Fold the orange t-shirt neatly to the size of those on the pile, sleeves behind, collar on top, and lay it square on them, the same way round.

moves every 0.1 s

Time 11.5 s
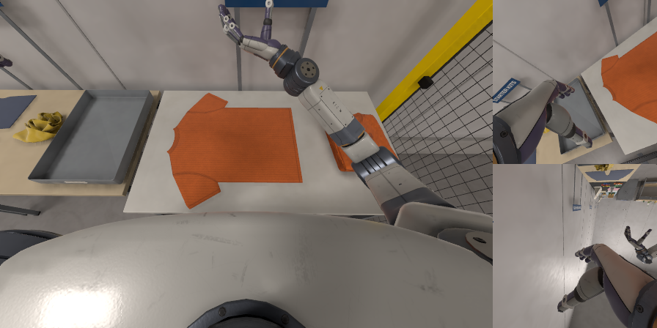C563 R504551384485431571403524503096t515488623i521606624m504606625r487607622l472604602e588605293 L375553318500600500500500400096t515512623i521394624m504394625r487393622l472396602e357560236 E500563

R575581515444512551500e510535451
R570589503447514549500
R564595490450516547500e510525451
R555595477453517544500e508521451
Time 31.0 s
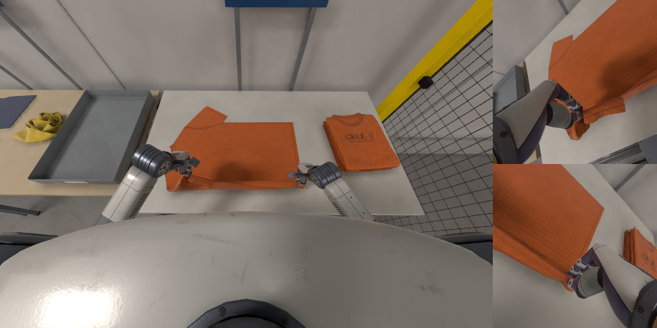C564 R559679316500598478501522598000t515531624i521546624m503546625r488547622l472549609e597624228 L440652317500598478499478402000t515463625i522450626m508450626r488453622l472450609e397623234 E500563

R500500507496500500500 L500502537496500500500
R500500507496500500500 L500505536496500500500
R500501506496500500500 L500508535496500500500
R500501506496500500500 L501511533496500500500
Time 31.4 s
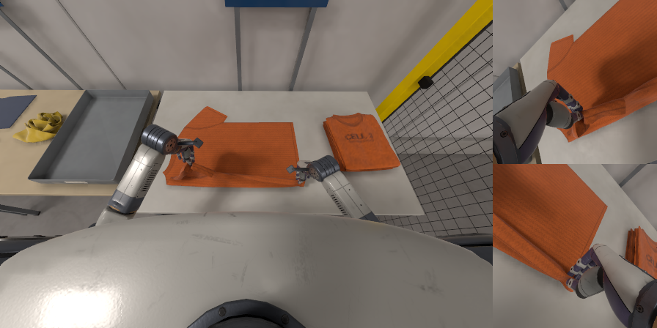C563 R559679319500596473501527596000t515531624i521546624m503546625r488547622l472549609e596625233 L440655331500596472498472404000t515463625i522450626m508450626r488453622l472450609e402625250 E500563

R501502506496500500500 L500512533497500500500
R500501507496500500500 L500514531497500500500
R500502506496500500500 L500516528497500500500
R500502505496500500500 L501518525497499500500
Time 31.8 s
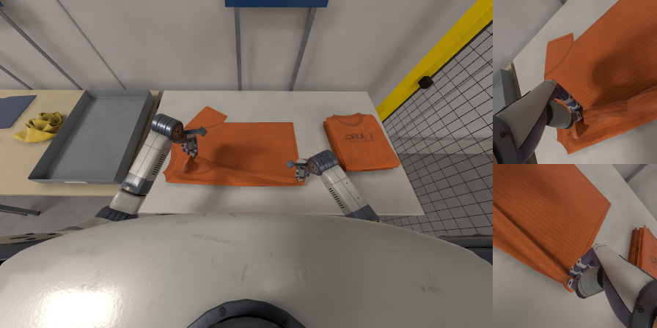C563 R559680321500595467501533595000t515531624i521546624m503546625r488547622l472549609e595626238 L440661343500594467498467406000t515463625i522450626m508450626r488453622l472450609e407624261 E500563

R500503504496500500500 L500519524497499500500
R500503505497500500500 L501520521497500500500
R500503505497500500500 L500519518497500500500
R500503504497500500500 L500520515497500500500
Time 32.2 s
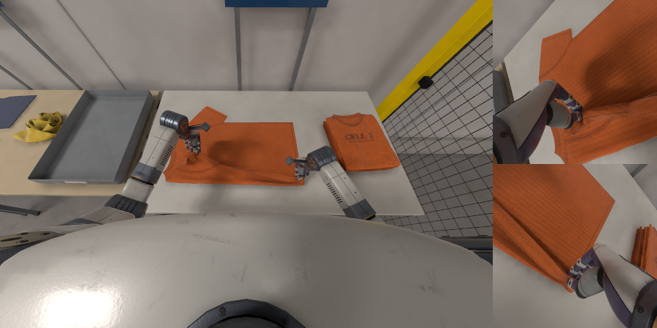C563 R559681323500593463501537593000t515531624i521546624m503546625r488547622l472549609e593626242 L441669352500593462499462407000t515463625i522450626m508450626r488453622l472450609e411623269 E500563

R500502503497500500500 L500519514497500500500
R500503503497500500500 L500519511
R500502504497500500500 L500518510498500500500
R501503503497500500500 L500518508498500500500
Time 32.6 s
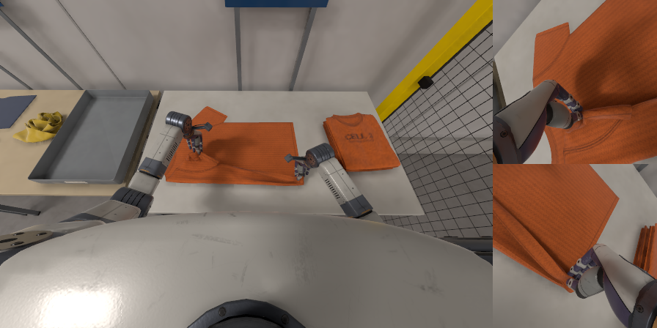C563 R559682324500591459501541591000t515531624i521546624m503546625r488547622l472549609e592626245 L441676356500591459499459409000t515463625i522450626m508450626r488453622l472450609e415622275 E500563

R500502503498500500500 L501516507498500500500
R500503502498500500500 L500516505498500500500
R500502501498500500500 L499513504
R500501501 L500508502
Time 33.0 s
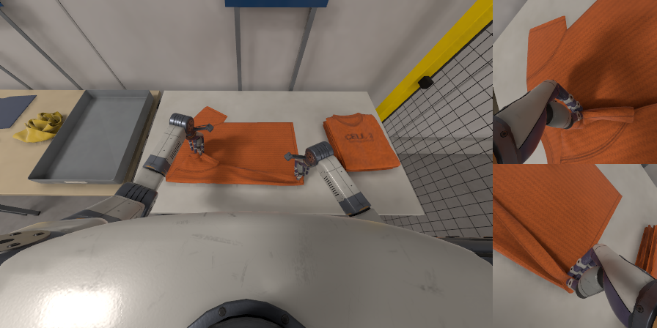C563 R559683325500590456500544590000t515531624i521546624m503546625r488547622l472549609e592626247 L441682358500590456498456410000t515463625i522450626m508450626r488453622l472450609e418622278 E500563

L501503500
R500500500
hold
hold
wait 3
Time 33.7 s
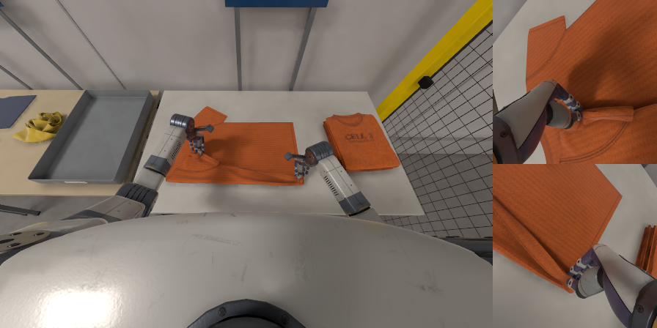C563 R559683325500590456500544590000t515531624i521546624m503546625r488547622l472549609e592626248 L441683358500590457498457410000t515463625i522450626m508450626r488453622l472450609e418622278 E500563

hold
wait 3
R500500503
R500500505 L499500501499500501500
R500500507500501501500
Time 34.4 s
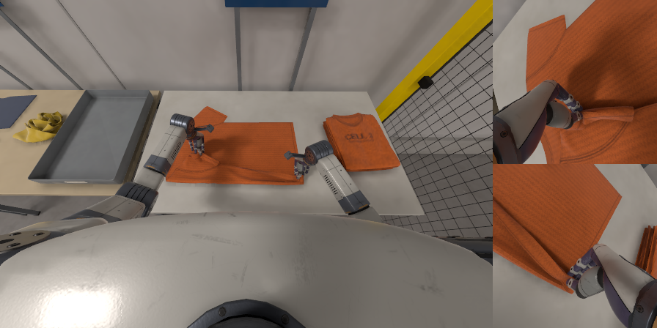C563 R559683326500590456501544590000t515531624i521546624m503546625r488547622l472549609e591626249 L441683358499590456499456410000t515463625i522450626m508450626r488453622l472450609e418622278 E500563

R500500507 L500499501
R500500507
R500500507
hold
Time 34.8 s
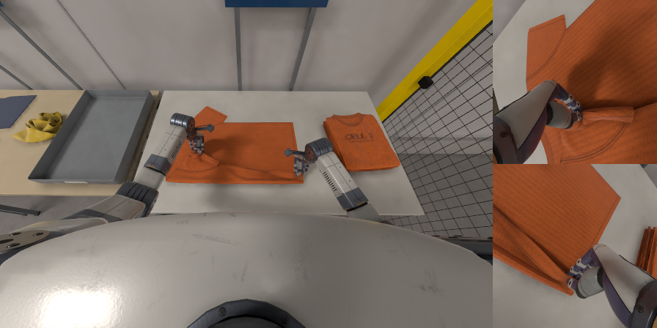C563 R559683329499590456501544590000t515531624i521546624m503546625r488547622l472549609e590627251 L441682358499590456499456410000t515463625i522450626m508450626r488453622l472450609e418621279 E500563

L499500501
hold
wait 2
R501500501
R500500502t503526490i499490495m502498497r499504500l499505501 L500500501501499500500t503472487i497513494m497506495r499495500l499496501
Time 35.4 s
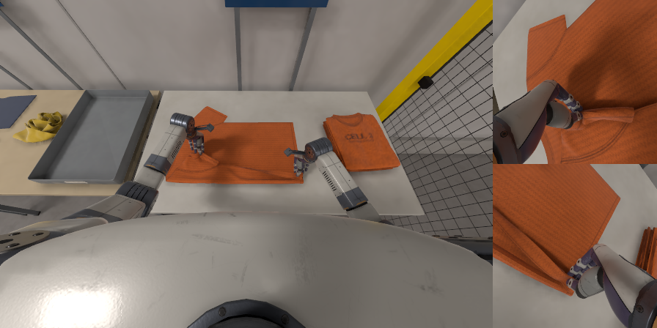C563 R559683329499590456501544590000t515531624i521546624m503546625r488547622l472549609e590626251 L440682358499590456499456410000t515463625i522450626m508450626r488453622l472450609e418621279 E500563

R500499503t501509497i500509501m500511500r499512501l498515501 L500499502t501494496i499496499m496493498r499485501l499489501
Rt500495500i500522501m500522501r499522500l499523501 L500499502t500511499i499484500m497482499r499481501l499480500
R500500502t499490501i500522500m501518500r500519501l500517500 L501499502t501516500i501481499m498482500r500481501l500484500
R500500502t499487502i499518499m501514500r501510499l501508499 L501500502t500518501i500482499m499485500r501490499l501491499
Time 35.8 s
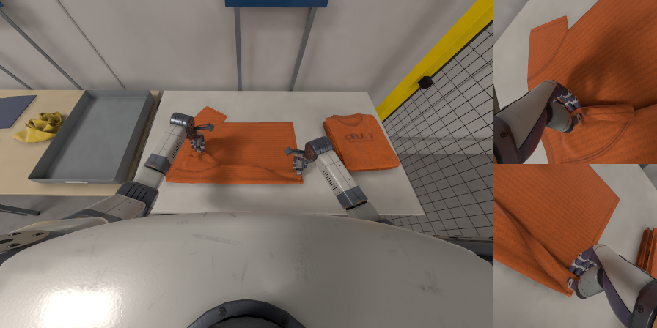C563 R559683330499590456501544590020t516529623i521564625m503564625r486566622l471569611e590626252 L441682359500590457500457410019t515469624i521437625m504435625r486434623l471433610e418621279 E500563

R500499502t499494501i500507500r501504499l502504499 L500500502t500508501i500492500m500494501r501495499l502494499
R500499502i500501500l501502499 L500500502i500499500
R500499502r500502500 L500499502
R500500502i500499500 L500499502t500499500m500501500l500499500
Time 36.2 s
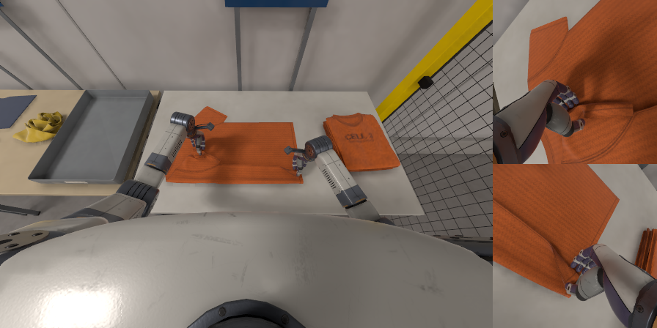C563 R559682331499590456501544590033t515523624i521571625m504570625r487570621l472572609e590626253 L441682360500590457500457410034t515478624i521429625m504429626r487429622l473427609e419621280 E500563

R500500502 L500499502
R500499503 L500500502
R500499503 L500500502
R500499502 L500500502
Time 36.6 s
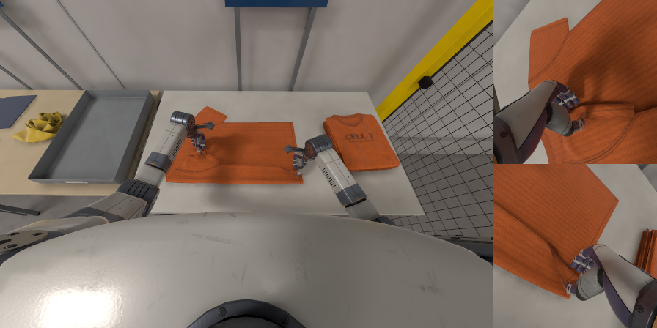C563 R559682332499590456501544590032t515523624i521571625m504570625r487571622l472573609e590626254 L441682361500590457500457410033t515477624i521429625m504430626r487429622l473427609e419621280 E500563

R500500501
hold
hold
hold
R500500501502499499500 L499498496508500500500
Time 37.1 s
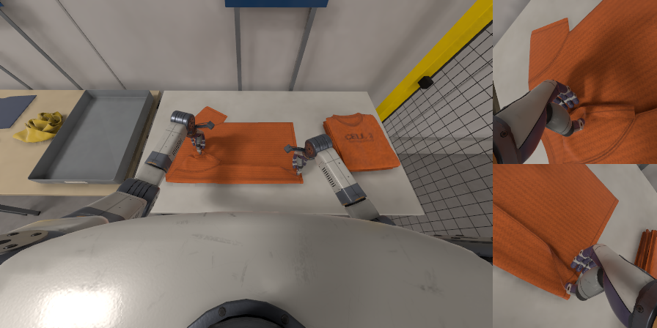C563 R559682332499590456501544590032t515523624i521571625m504570625r487571622l472573609e590626254 L441682361500590457500457410033t515477624i521429625m504430626r487429622l473427609e419620281 E500563

R500501502504499499500 L499496491515500500500
R500501502505500499500 L498497486519500500500
R500500502506500500500 L499497486519500500500
R500501504506500500500 L499499487520500500500
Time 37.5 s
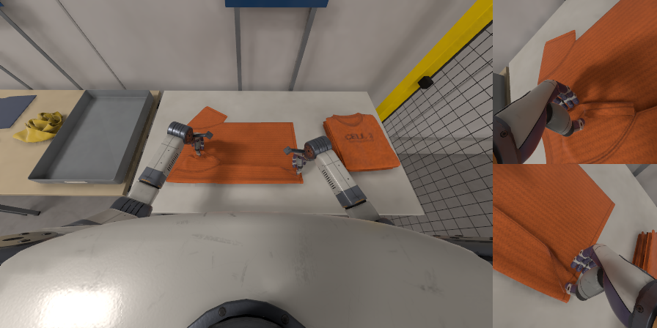C563 R559682334500593462501538593032t515523624i521571625m504570625r487571622l472573609e590626253 L440681358499598479500479402032t515477624i521429625m504430626r487429622l473427609e414626266 E500563

R501502505506500500500 L499501489521500500500
R500502505506500500500 L500504490521500499500
R500501504507500500500 L500505491520500499500
R500501505508500500500 L500506494518500500500
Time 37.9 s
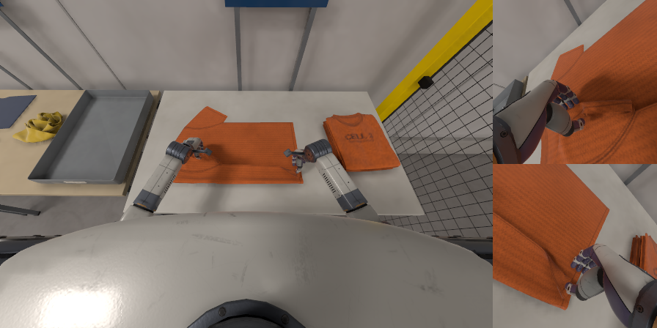C563 R559683335500596470501530596032t515523624i521571625m504570625r487571622l472573609e590627250 L440682355500600507500507400032t515477624i521429625m504430626r487429622l473427609e411629249 E500563

R501501505507500500500 L501507497516500500500
R501501506506500500500 L501507500514500500500
R500501507506500500500 L500507503512500500500
R500501507506500500500 L500505506507500500500
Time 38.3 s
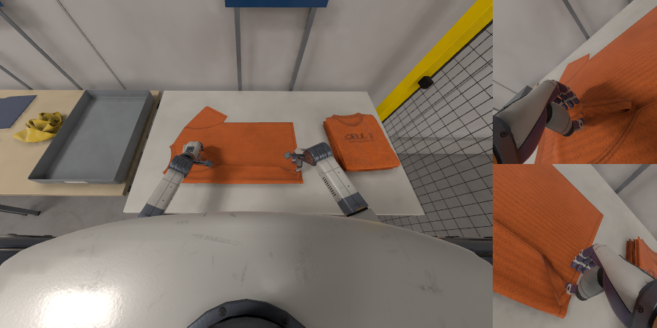C563 R559684338500598479501521598032t515523624i521571625m504570625r487571622l472573609e590627247 L440684355500596528499528404032t515477624i521429625m504430626r487429622l473427609e415631241 E500563

R500501507506500500500 L500504508503500500500
R500500507507500500500 L500501510
R499500507507500500500 L500500510
R500500508507500500500 L500498511
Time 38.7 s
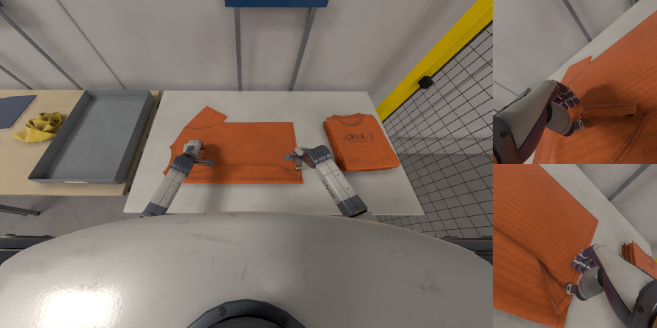C563 R560684341501599489501511599032t515523624i521571625m504570625r487571622l472573609e590628246 L440685359500595530499530405032t515477624i521429625m504430626r487429622l473427609e417632243 E500563

R500500508506500500500 L500499510
R500500508506500500500 L500499510
R500500508505500500500 L501499510
R500501508504500500500 L500500510
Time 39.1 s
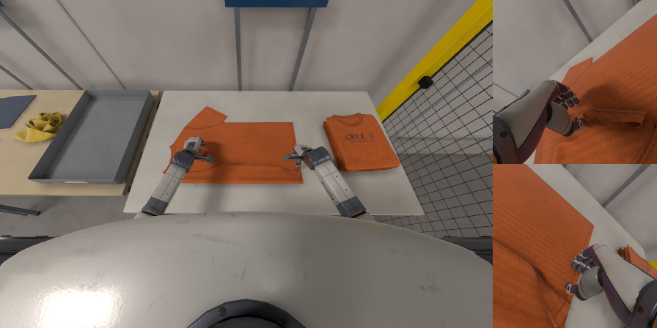C563 R560684345501600497501503600032t515523624i521571625m504570625r487571622l472573609e589628245 L440684363500595530499530405032t515477624i521429625m504430626r487429622l473427609e417631247 E500563

R500501509503500500500 L500500510
R499501509504500500500 L500500510
R500500508504500500500 L501501509
R500499508504500500500 L501500510
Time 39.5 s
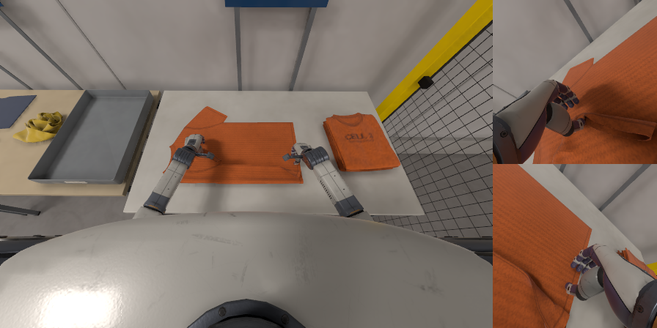C564 R559684349501600502501498600032t515523624i521571625m504570625r487571622l472573609e588628246 L440684367500595530499530405032t515477624i521429625m504430626r487429622l473427609e418631251 E500563

R501499508503500500500 L500501510499500500500
R500499508502500500500 L500501510
R500499507501500500500 L500501510498500500500
R499498507501500500500 L501501510
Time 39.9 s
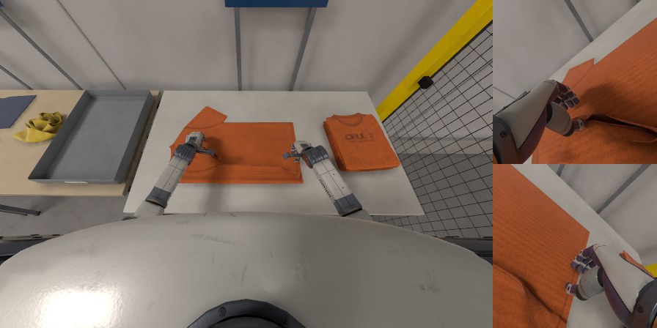C563 R560684352501600505501495600032t515523624i521571625m504570625r487571622l472573609e587629248 L441685371500596528499528404032t515477624i521429625m504430626r487429622l473427609e418630256 E500563

R500497507 L500500511498500500500
R500497507 L500500510
R500497507 L500500511498500500500e498495514
R499498506 L500500510e498495513
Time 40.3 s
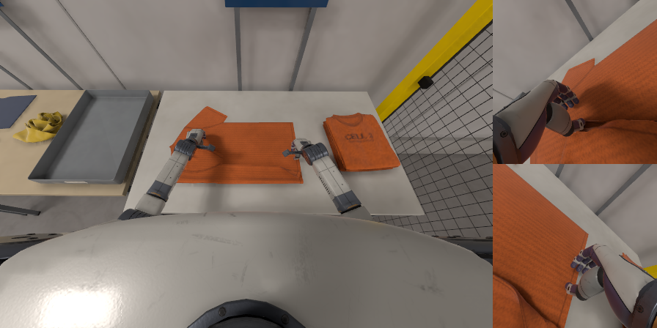C563 R560683355501600505501495600032t515523624i521571625m504570625r487571622l472573609e586628250 L441685375500597526499526403032t515477624i521429625m504430626r487429622l473427609e418629261 E500563

R500497506 L500500510498500500500
R500497506 L500499510
R500496505 L501499510498500500500
R500497504 L500499511498500500500
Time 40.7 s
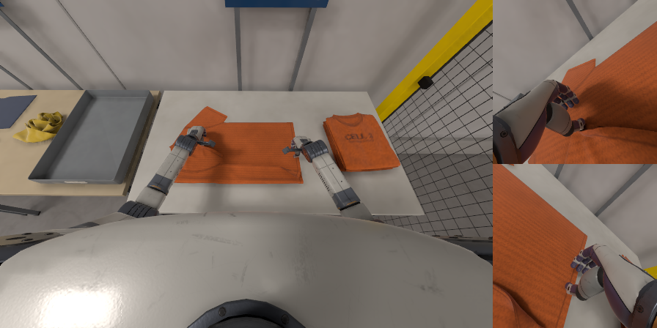C563 R560681357501600505501495600032t515523624i521571625m504570625r487571622l472573609e586628252 L441685379500597524499524403032t515477624i521429625m504430626r487429622l473427609e419627266 E500563

R500497504 L500499510498500500500
R500498504 L499498510498500500500
R500498504 L500498509498500500500
L500499507
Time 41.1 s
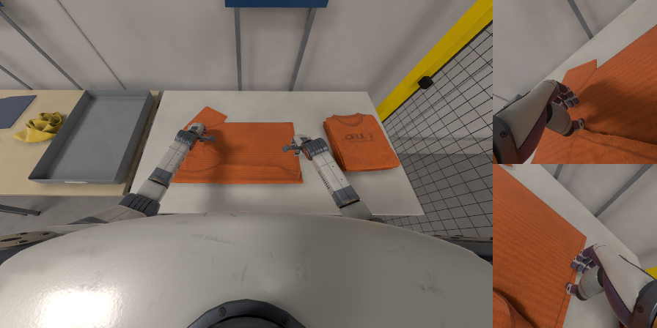C563 R560680359501600505501495600032t515523624i521571625m504570625r487571622l472573609e586628254 L441684383500598521499521402032t515477624i521429625m504430626r487429622l473427609e419625271 E500563

hold
hold
hold
R500498505t501503500r500499500l500499500 L500497504498500500500t500497499m500501499r500501500l500501500
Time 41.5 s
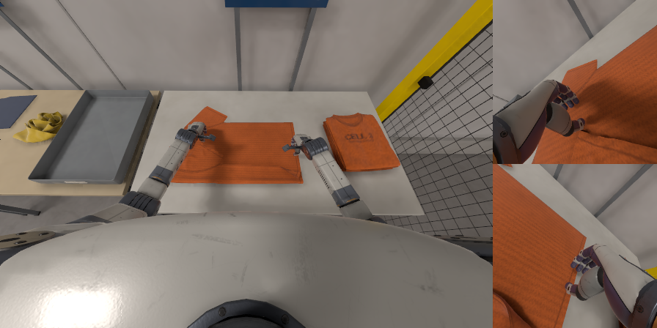C563 R560680359501600505501495600032t515523624i521571625m504570625r487571622l472573609e586628254 L441684384500598520499520402032t515477624i521429625m504430626r487429622l473427609e419625272 E500563

R500497511t501507499i500498500m500499500 L501494509496500500500t500493499i500502500m500502499
R500496517499500500500t500502500i499500500m500499500 L501491515495500500500t500498500i500499500m500501500
R500496519t500499500i500499500 L501492517495500500500t500496500i500502500m500501500
R500494521 L501490519494500501500t500503501i500500501m500500501
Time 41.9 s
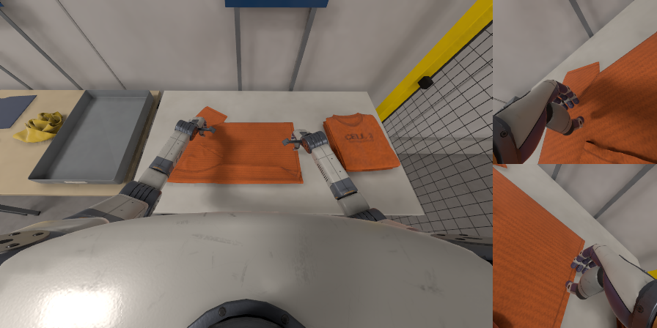C564 R560679366501600504501496600029t515526624i521570625m504569625r487570622l472572609e585627259 L441681389500599514499514401026t515472624i521430625m504431625r487430622l473428609e420622279 E500563

R500494522499500500500t500498500e498494522 L501489519494500501500i500501500
R499494521 L501488519494500500500
R500494520 L500490518494500500500t500502500
R499495517499500501500 L501491516495500500500
